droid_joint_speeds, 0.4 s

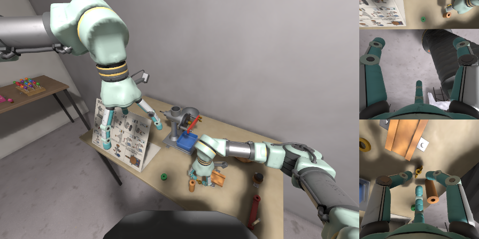R joints 64 29 -88 108 -148 105 78, 422 -97 838, 0 0 -100, -86 51 0, 34, tips 0 -25 147, 21 12 146, -22 13 147. L joints 123 37 -97 114 -97 111 -50, 398 147 1200, 0 0 -100, 0 -100 0, 142, tips 0 82 147, 71 -41 147, -71 -41 147. Torso joints 424. Base. Camera 111 1 1469, 76 1 -65, 1 -100 0

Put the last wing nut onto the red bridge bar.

[-0.15, -0.03, -0.02, -0.15, -0.09, -0.16, 0.01, 0.76, 0.000, 0.000, 0.000, 0.000, 0.000, 0.000, 0.000, 0.000, 0.000, 0.00, 0.00, 0.00, 0.00, 0.00, 0.00, 0.00, 0.00, 0.000, 0.000, 0.000, 0.000, 0.000, 0.000, 0.000, 0.000, 0.000, 0.000, 0.000, 0.000, 0.000]
